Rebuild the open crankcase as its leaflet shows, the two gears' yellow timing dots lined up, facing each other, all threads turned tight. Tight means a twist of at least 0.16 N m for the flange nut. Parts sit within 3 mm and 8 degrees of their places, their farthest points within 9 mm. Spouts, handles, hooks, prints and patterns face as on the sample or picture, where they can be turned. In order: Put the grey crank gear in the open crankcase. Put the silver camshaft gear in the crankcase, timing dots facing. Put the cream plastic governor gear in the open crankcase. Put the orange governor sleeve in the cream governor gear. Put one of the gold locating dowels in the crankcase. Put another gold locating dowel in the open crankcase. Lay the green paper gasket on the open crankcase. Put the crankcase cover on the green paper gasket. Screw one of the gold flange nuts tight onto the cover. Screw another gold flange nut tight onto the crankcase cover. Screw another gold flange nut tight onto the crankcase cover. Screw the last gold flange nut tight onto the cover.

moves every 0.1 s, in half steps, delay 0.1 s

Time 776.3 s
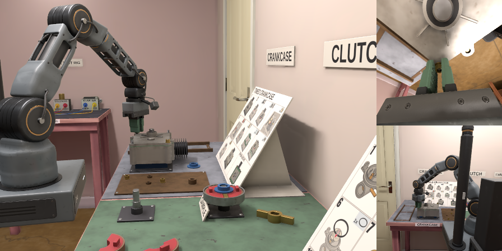C510 R448565584500600500428501431012e414472520

R500500500500604500500
R500500500500606500500
R500500500500604500500
R500500500500596500500
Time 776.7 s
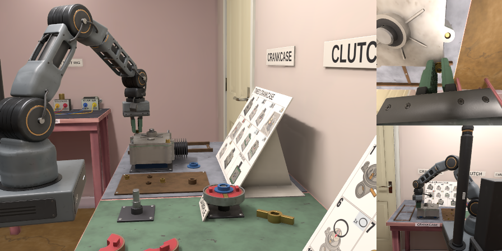C510 R448565584500600500400500503012e414472520

R500500500500562500500
hold
hold
hold
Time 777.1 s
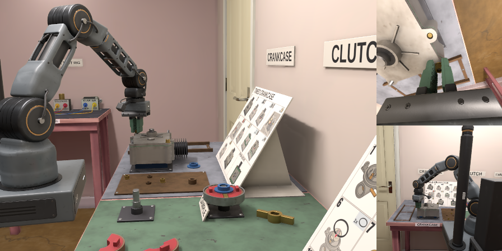C510 R448565584500600500402500520012e414472520

R500500500500500500510
R500500500500500500508
hold
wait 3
R500500500500476500500
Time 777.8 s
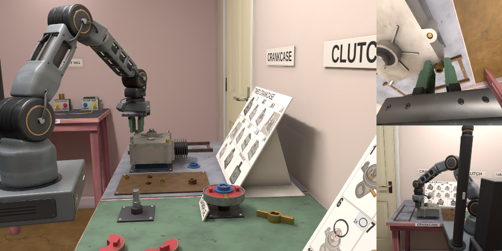C510 R448565584500600500402500520020e414473520

R500500500500434500500
R500500500500404500500
R501500498500396500500
R501500498500396500500
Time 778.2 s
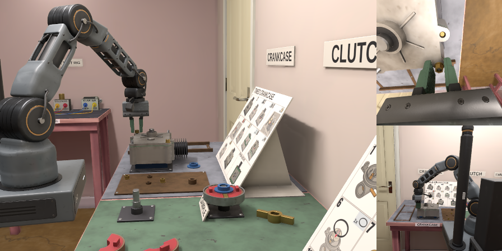C510 R448565584500600500409501459020e414473520

R500500500500394500500
R500500500500394500500
R500500500500394500500
R500500500500396500500
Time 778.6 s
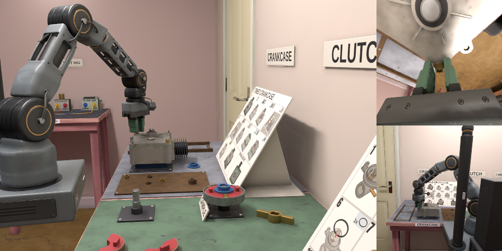C510 R448566584501600500458501409020e414472520

R500500500500396500500
R498500499500394500500
R498500499500394500500
R500500500500396500500
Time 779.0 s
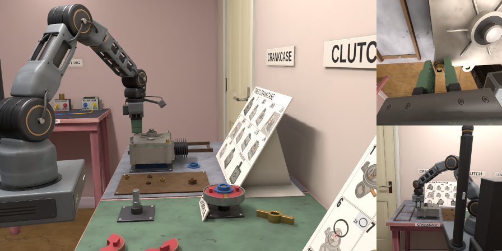C510 R448566584501600501536501407020e413472520

R500500500500396500500
R501500498500394500500
R501500498500394500500
R500500500500394500500
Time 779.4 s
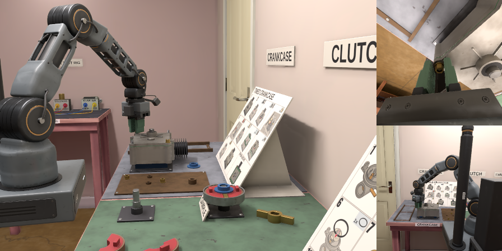C510 R448566584500600501592500461020e414472520

R500500500498396499500
R500498500498394499500
R500498500500394500500
R500500500500394500500
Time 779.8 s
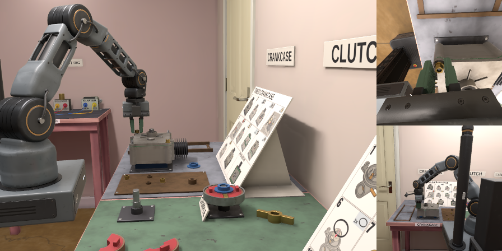C510 R448565584500600500592500540020e414472520

R500500500500396500500
R500500500500394500500
R500500500500394500500
R500500500500396500500
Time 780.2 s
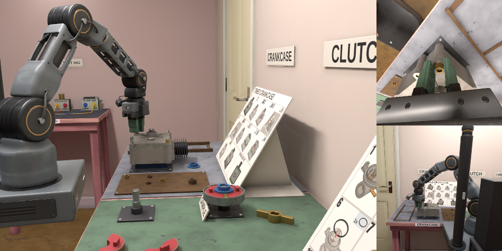C510 R448565584500600500535500594020e414472520

R500500500500394500500
R500500500500418500500
R500500500500460500500
hold
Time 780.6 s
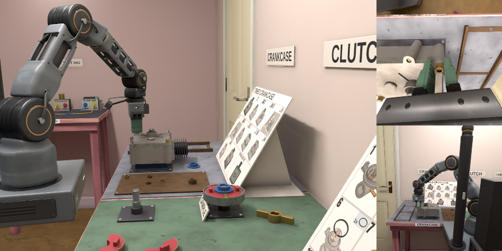C510 R448566584500600500470500595020e414473520

hold
R501500498502502501487
hold
R500500500500500500500
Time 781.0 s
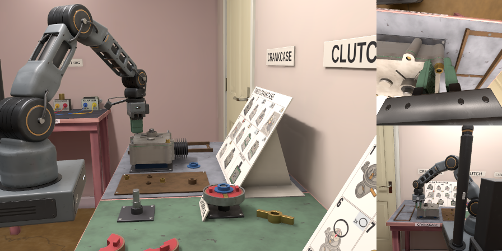C510 R448566584500600501469499595020e414472520

hold
hold
hold
R500498500500524500500
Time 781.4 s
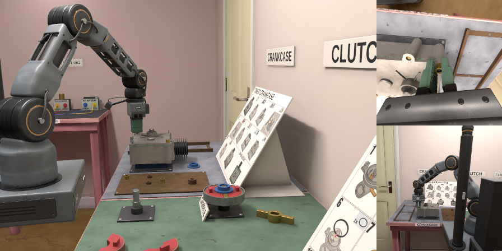C510 R448566584500600501469499595012e414472520

R500500500500568500500
R500500500500596500500
R500500500500604500500
R500500500500604500500
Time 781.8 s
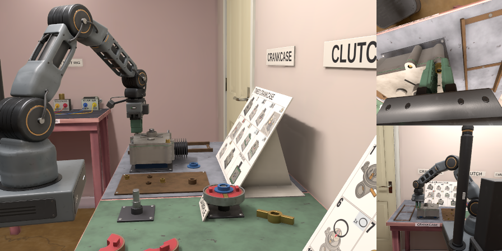C510 R448566584500600501522499598012e414472520

R500500500500606500500
R500498500500606500500
R500498500500604500500
R501500498500606500500
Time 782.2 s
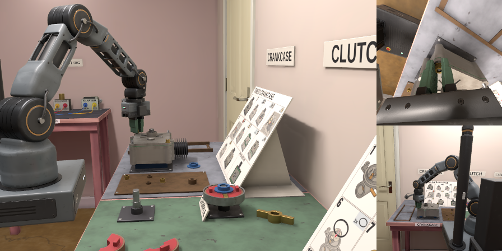C510 R448566584500600501585499552012e414472520

R501500498500606500500
R500500500500606500500
R500500500500606500500
R500500500500604500500
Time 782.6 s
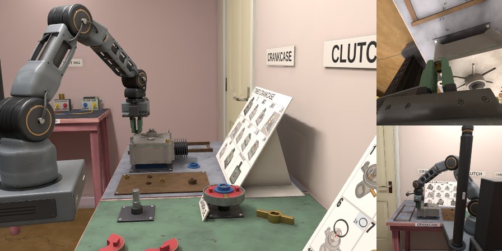C510 R448566584501600501597500474012e414473520

R498500499500606500500
R498500499502606501500
R500498500502604501500
R500498500500606500500
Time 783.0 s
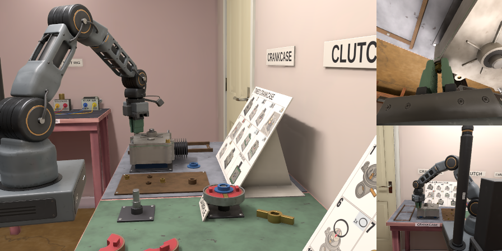C510 R448566584500600501540500408012e414473520

R500498500500606500500
R500500500502606501500
R500500500500606500500
R500500500500604500500
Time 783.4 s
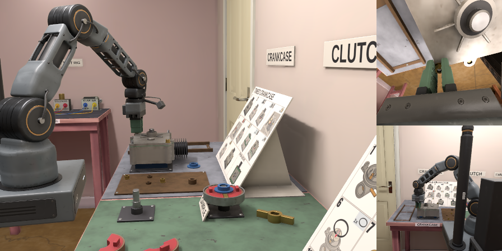C510 R448566584500600500461500408012e414473520

R500500500500604500500
R500500500500606500500
R500500500500606500500
R500500500500606500500
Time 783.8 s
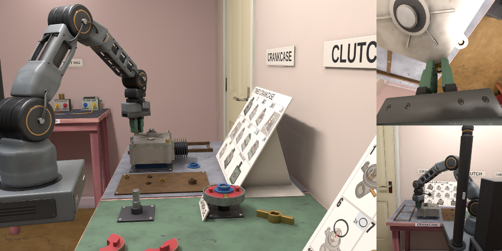C510 R448566584500600500411500455012e414473520

R500498500500604500500
R500498500500580500500
R500498500500540500500
hold
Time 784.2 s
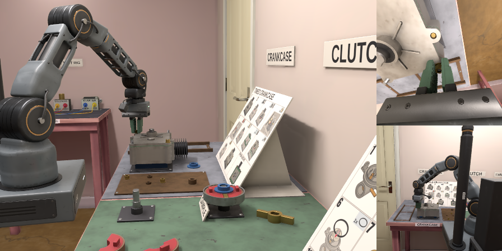C510 R448566584500600500402500519012e414473520

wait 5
R500496500
hold
hold
R500496500500500500510
R500496500500500500508
hold
hold
hold
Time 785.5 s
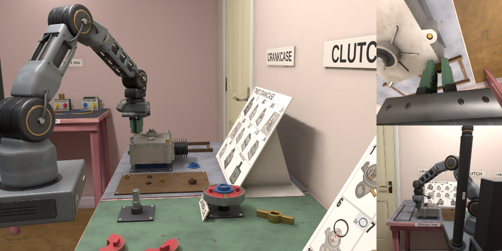C510 R448566584500600500402500521016e414473520

hold
R500502500500476500500
R500502500500434500500
R498500499500404500500
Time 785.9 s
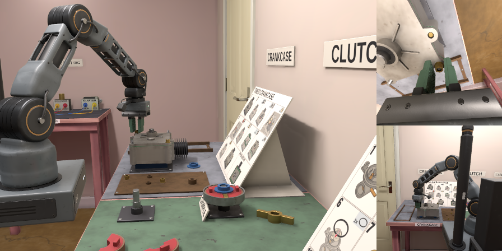C510 R448565584500600500400500507020e414473520

R498500499500394500500
R500500500500396500500
R501500498500394500500
R501500498500394500500
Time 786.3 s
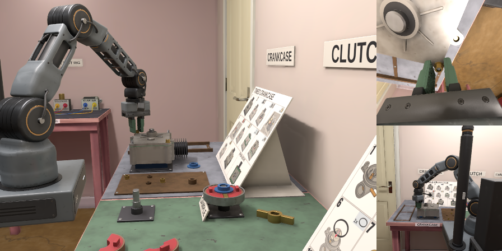C510 R448566584500600500432501426020e414472520

R500500500500394500500
R500500500500394500500
R500500500500394500500
R500500500500394500500
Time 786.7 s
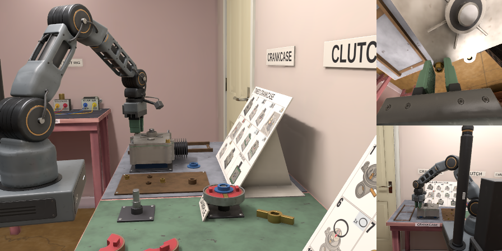C510 R448566584500600501506501400020e414472520

R500500500500394500500
R500500500500394500500
R500500500500394500500
R500500500500394500500
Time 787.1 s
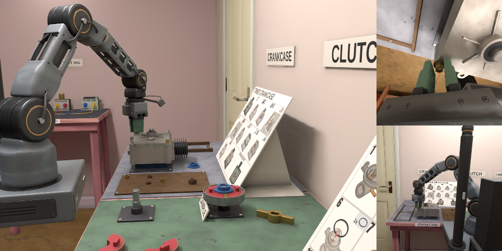C510 R448566584500600501570500428020e414472520

R500500500500394500500
R501498498500396500500
R501498498500394500500
R500500500500394500500
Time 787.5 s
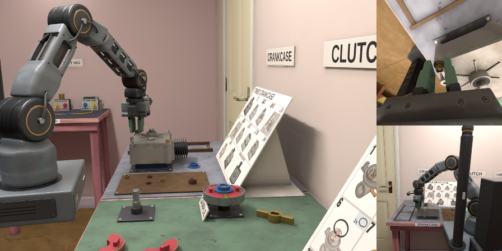C510 R448565584500600501599500510020e414472520

R500500500500394500500
R500500500500396500500
R500500500501394498500
R500500500501396498500
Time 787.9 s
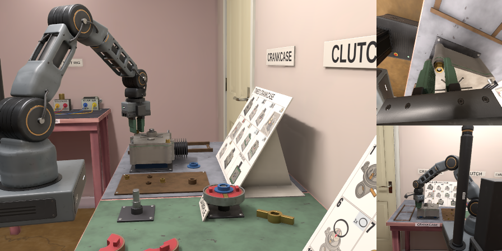C510 R448566584500600501561499579020e414472520

R500500500500396500500
R500500500500394500500
R500500500500394500500
R500498500500416500500
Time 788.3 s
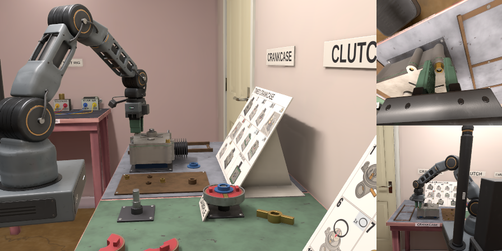C510 R448566584500600501496499600020e414473520

R500500500500460500500
hold
hold
R500498500500500500487
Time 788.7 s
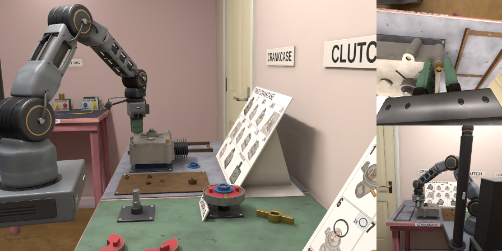C510 R448566584500600500469500595020e414473520

hold
hold
hold
hold
R500500500
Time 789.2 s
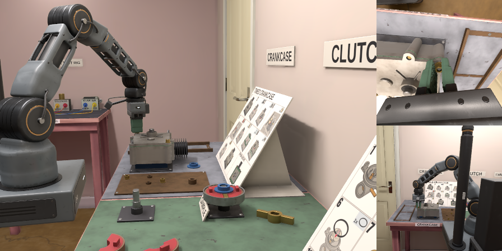C510 R448565584500600500469500595012e414473520

R500500500500524500500
R500500500500568500500
R500500500500596500500
R500500500500604500500
